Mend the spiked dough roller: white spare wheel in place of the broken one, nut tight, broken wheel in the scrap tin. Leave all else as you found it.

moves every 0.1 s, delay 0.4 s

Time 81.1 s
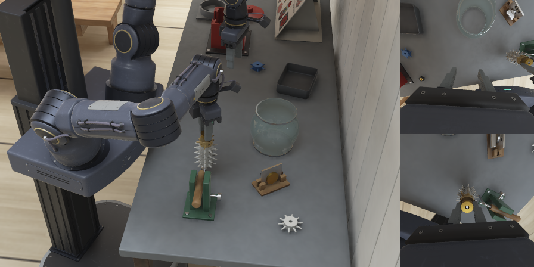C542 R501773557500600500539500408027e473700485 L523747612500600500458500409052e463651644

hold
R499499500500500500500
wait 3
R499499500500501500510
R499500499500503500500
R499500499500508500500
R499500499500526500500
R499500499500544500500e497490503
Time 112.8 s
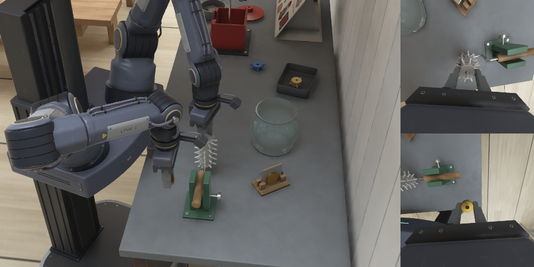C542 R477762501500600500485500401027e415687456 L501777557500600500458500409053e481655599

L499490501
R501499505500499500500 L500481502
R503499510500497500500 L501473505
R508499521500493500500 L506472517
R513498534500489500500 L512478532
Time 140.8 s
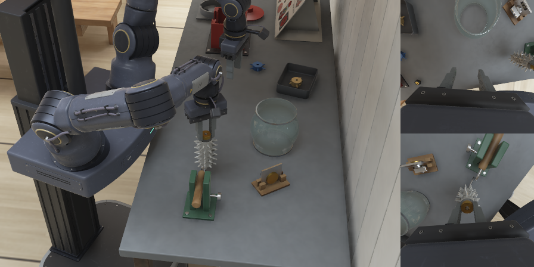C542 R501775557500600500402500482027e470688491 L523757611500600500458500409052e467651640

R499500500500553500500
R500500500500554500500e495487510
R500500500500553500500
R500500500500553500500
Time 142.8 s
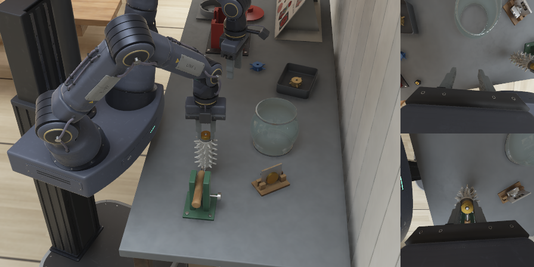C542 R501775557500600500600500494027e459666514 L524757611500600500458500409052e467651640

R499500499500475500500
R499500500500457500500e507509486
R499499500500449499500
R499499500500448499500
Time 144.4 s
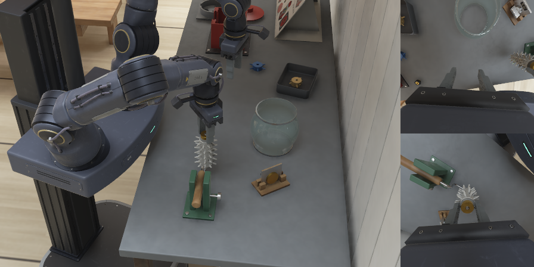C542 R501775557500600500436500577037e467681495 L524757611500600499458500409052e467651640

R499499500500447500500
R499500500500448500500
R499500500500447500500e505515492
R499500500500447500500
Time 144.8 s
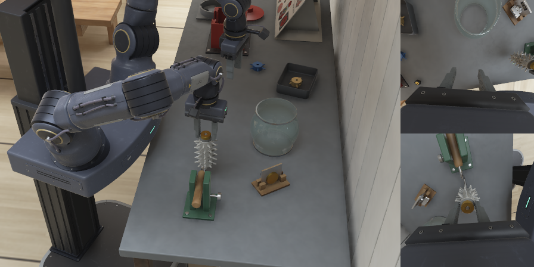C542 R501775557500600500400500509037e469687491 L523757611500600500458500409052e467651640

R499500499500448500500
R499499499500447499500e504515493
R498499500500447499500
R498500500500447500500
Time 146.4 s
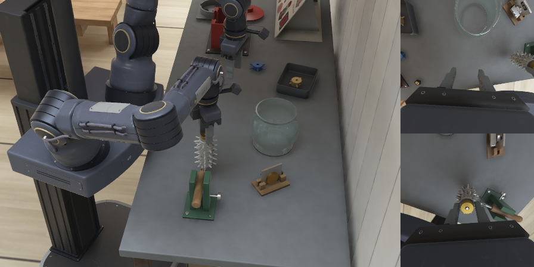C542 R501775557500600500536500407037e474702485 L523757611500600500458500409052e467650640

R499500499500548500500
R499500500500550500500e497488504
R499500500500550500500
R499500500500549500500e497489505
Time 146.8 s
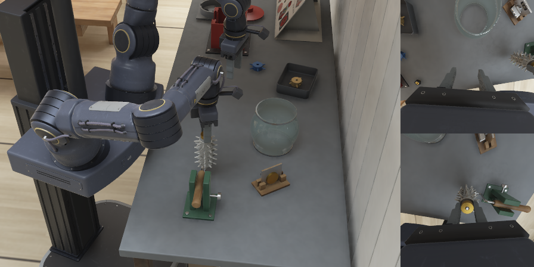C542 R501775557500600500500500400029e473700486 L523757611500600500458500409052e467651640

R499500500500549500500
R499500500500550500500
R499500500500550500500e496488507
R499500500500551500500
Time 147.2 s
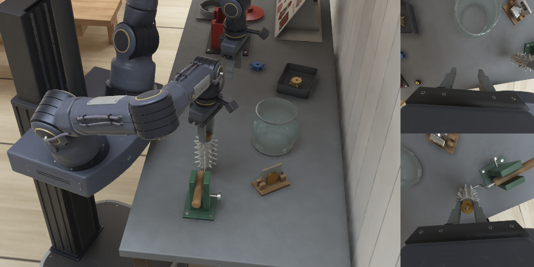C542 R501775557500600500432500426028e472694487 L523757611500600500458500409052e467650640

R499500500500550500500e496488506
R499500500500549500500
R499500500500549500500
R499500500500551500500e496488509
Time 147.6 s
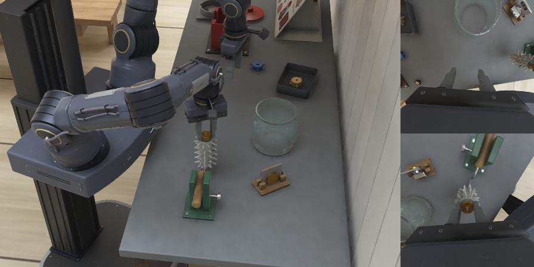C542 R501775557500600500402500482028e470690490 L523757611500600500458500409052e467651640

R499500500500549500500
R500500500500547500500
R500500500500543500500
R500500500500536500500e497493507
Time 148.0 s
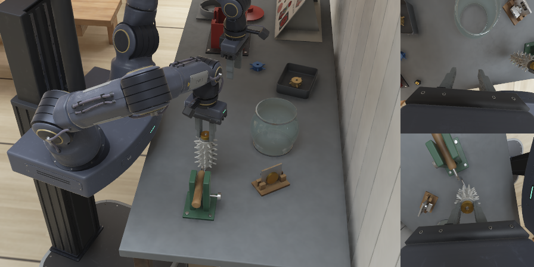C542 R501775557500600500421500561028e468683494 L523757611500600500458500409052e467651640

R500500500500526500500
R500500500500520500500
R499500499500517500500
R498500499500516500500
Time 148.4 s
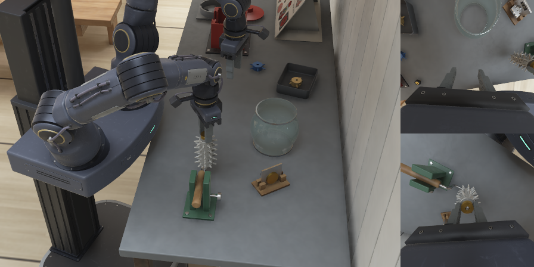C542 R501775557500600500471500596029e466678498 L523757611500600500458500409052e467651640

R498500499500511500500
R499499500500507500500
R499499500500505500500
R499499500500505500500
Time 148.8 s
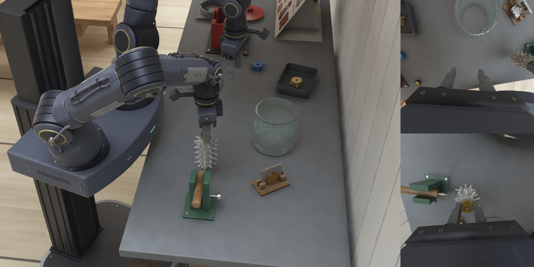C542 R501775557500600500499500600027e465676500 L524757611500600500458500409052e467651640

R499499500500506500500
R499499500500506500500
R499499500500506500500
R499499500500506500500
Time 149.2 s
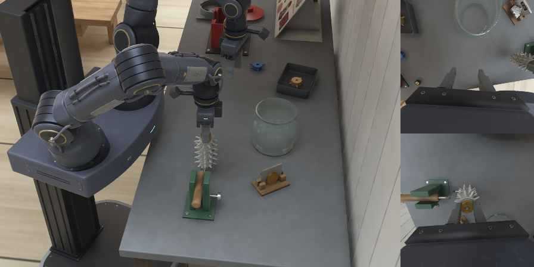C542 R501775557500600500507500600027e465675501 L524757611500600500458500409052e467651640

R499499500500506499500
R499499500500506499500e500501499
R499499500500507500500
R499499500500507500500
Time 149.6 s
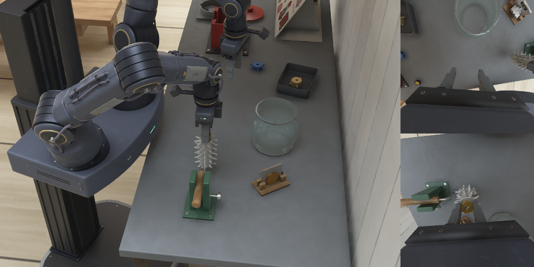C542 R501775557500600500514500599027e465675501 L524757611500600500458500409052e467651640

R499499500500506500500
R499499500500506500500
R499499500500506500500
R499499500500506500500
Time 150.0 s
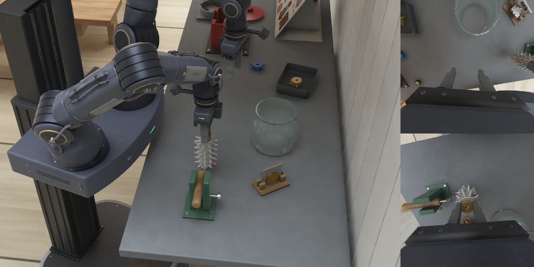C542 R501775557500600500523500597027e464675501 L523757611500600500458500409052e467651640

R499499500500507500500
R499499500500499500500
hold
hold
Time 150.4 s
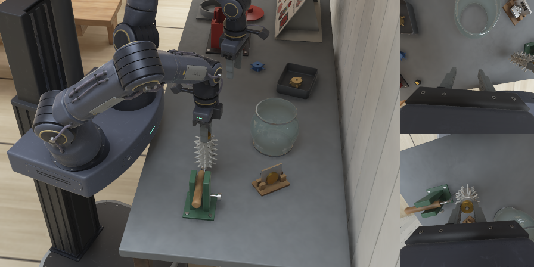C542 R501775557500600500530500595027e464674502 L524757611500600500458500409052e467651640

hold
hold
R499499500500503500500
R499499500500507500500
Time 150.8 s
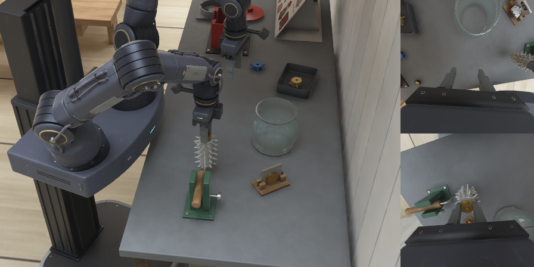C542 R501775557500600500529500596027e464674502 L524757611500600500458500409052e467651640

R499499500500510500500
R499499500500511500500
R499499500500509500500
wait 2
R499499500500502499516
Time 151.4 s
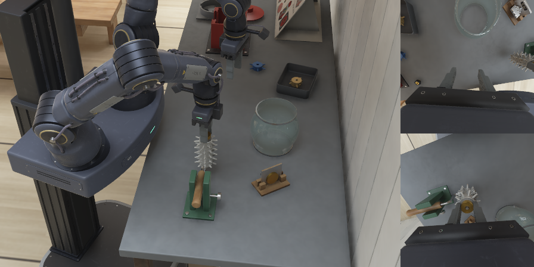C542 R501775557500600500536500593027e464673503 L524757611500600500458500409052e467651640

hold
hold
hold
hold
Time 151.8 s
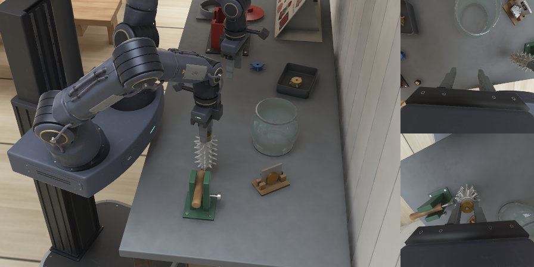C542 R501775557500600500540500592027e464673503 L523757611500600500458500409052e467651640

hold
R499499499500500500516
R499495500
R498489500
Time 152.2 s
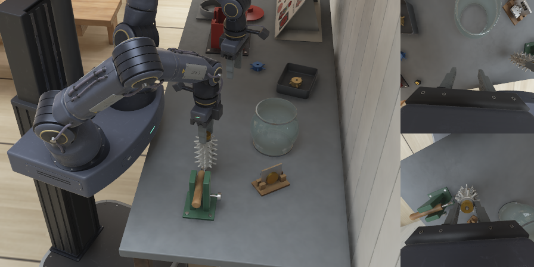C542 R501775557500600500541500591043e463673503 L524757611500600500458500409052e467651640

R495480499
R490473496
R479471493
R468471490e467482485
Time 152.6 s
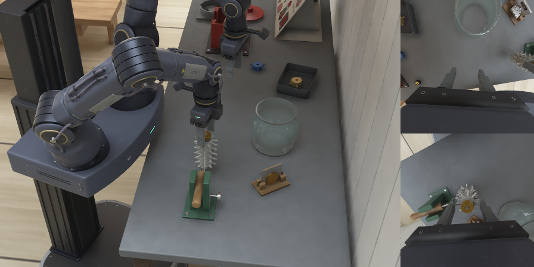C542 R501774557500600500541500591059e463673503 L524757611500600500458500409052e467651640

R462473487e462481484
R461476486
R464479488
R469483491
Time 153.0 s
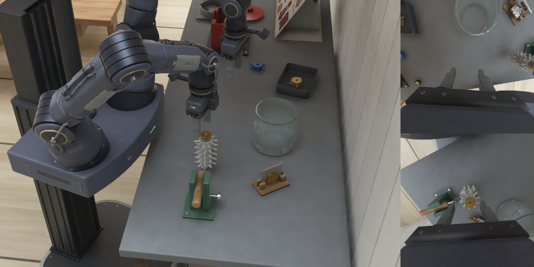C542 R495763555500600500541500591059e452665499 L524757611500600499458500409052e467651640

R477487493
R487492496
R494496498
hold
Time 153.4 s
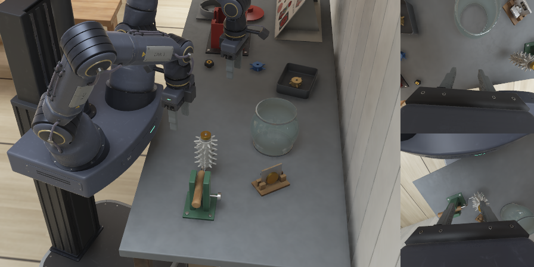C542 R480753550501600500541500591059e434657495 L523757611500600499458500409052e467651640

R498500500
hold
hold
hold
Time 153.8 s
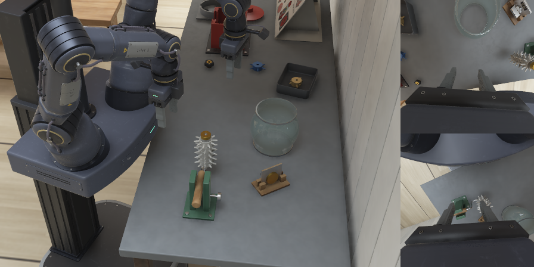C542 R475750548500600500541500591059e430656495 L523757611500600500458500409052e467651640

hold
hold
hold
hold
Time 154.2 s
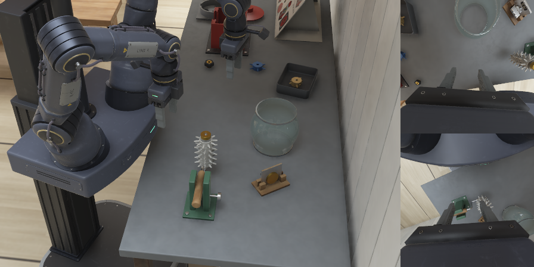C542 R475750548500600500541500591059e430656495 L523757611500600500458500409052e467651640

hold
hold
hold
hold
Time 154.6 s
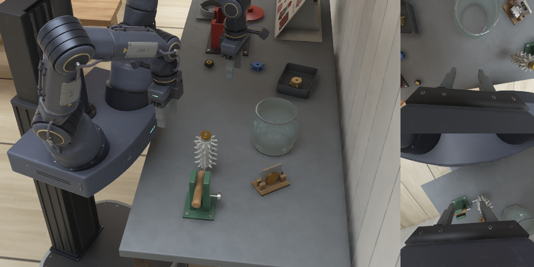C542 R475750548500600500541500591059e430656495 L523757611500600500458500409052e467651640

done
